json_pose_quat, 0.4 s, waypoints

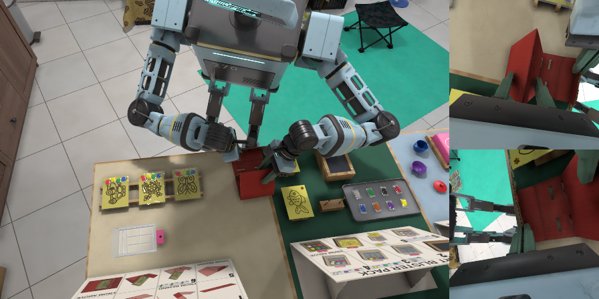R 364 61 33, -39 33 -86, 89 38 -26, 2. L 456 161 66, 26 -38 -89, -92 -39 -10, 43. Base. Camera 946 73 969, -52 -6 -85, -21 98 6
{"right": {"position": [0.364, 0.061, 0.033], "rotation": [0.263, -0.558, -0.787, -0.022], "gripper": 0.002}, "left": {"position": [0.456, 0.161, 0.066], "rotation": [0.086, 0.804, -0.546, 0.218], "gripper": 0.043}, "base": [0.000, 0.000, 0.000]}

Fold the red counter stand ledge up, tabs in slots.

{"right": {"position": [0.367, 0.062, 0.030], "rotation": [0.209, -0.544, -0.805, -0.109], "gripper": 0.042}, "left": {"position": [0.455, 0.160, 0.055], "rotation": [0.089, 0.805, -0.549, 0.206], "gripper": 0.034}, "base": [0.001, 0.000, 0.000]}
